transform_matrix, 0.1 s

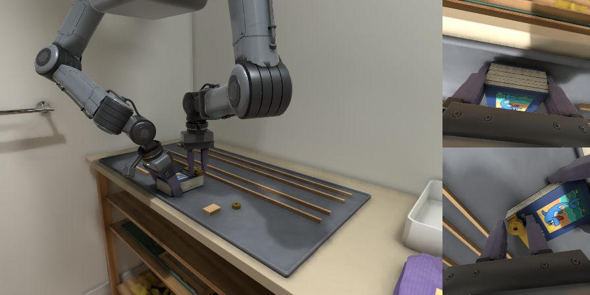R 139 -15 66, 0 0 -100, -92 40 0, 33. L 44 11 23, 39 -1 -92, 2 100 0, 84. Base. Camera -378 -634 372, 68 68 -28, 71 -71 1
right matrix: -0.401 -0.916 0.005 0.139 -0.916 0.401 -0.001 -0.015 -0.001 -0.004 -1.000 0.066; gripper: 0.033
left matrix: -0.920 0.019 0.391 0.044 0.017 1.000 -0.011 0.011 -0.391 -0.003 -0.920 0.023; gripper: 0.084
base: 0.000 0.000 0.000

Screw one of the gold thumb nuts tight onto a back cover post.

right matrix: 0.059 -0.998 0.004 0.140 -0.998 -0.059 0.001 -0.015 -0.001 -0.004 -1.000 0.066
left matrix: -0.921 0.019 0.390 0.044 0.017 1.000 -0.010 0.011 -0.390 -0.003 -0.921 0.023; gripper: 0.071
